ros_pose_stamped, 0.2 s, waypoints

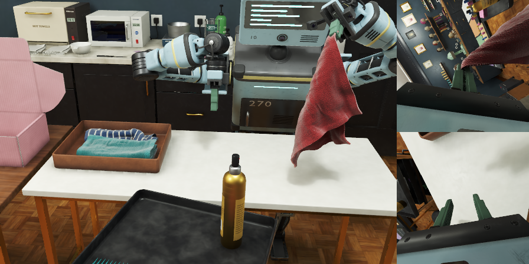R 458 -227 992, 27 0 -96, -96 1 -27, 45. L 602 98 1269, 94 -26 -24, -2 64 -77, 3. Base. Camera 1688 -160 1477, -90 -9 -43, -10 99 1
right_pose: {position: {x: 0.4578, y: -0.2273, z: 0.9922}, orientation: {x: -0.698, y: 0.703, z: -0.095, w: 0.098}}
right_gripper: {position: 0.0447}
left_pose: {position: {x: 0.6018, y: 0.0981, z: 1.2694}, orientation: {x: -0.249, y: 0.746, z: -0.344, w: 0.514}}
left_gripper: {position: 0.0028}
base: {forward: 0.0000, left: 0.0000, turn_left: 0.000}

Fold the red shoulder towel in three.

right_pose: {position: {x: 0.4577, y: -0.2275, z: 0.9922}, orientation: {x: -0.697, y: 0.704, z: -0.095, w: 0.097}}
left_pose: {position: {x: 0.5985, y: 0.0929, z: 1.2710}, orientation: {x: -0.171, y: 0.756, z: -0.335, w: 0.536}}
left_gripper: {position: 0.0033}
base: {forward: -0.0001, left: -0.0003, turn_left: 0.000}
